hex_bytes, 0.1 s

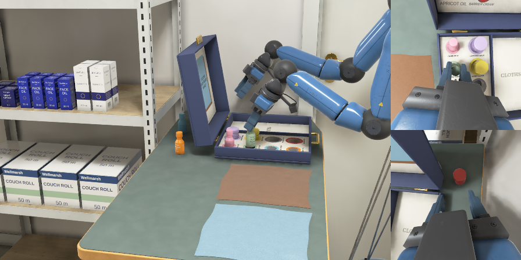R 173 546 2005, -62 79 -2, -4 0 100, 58. L 175 548 1593, -45 87 21, 42 0 91, 22. Base. Camera 661, -1 33 94, 100 2 0

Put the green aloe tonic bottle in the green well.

8008008008008008006207E5800831800800800CB4800800800
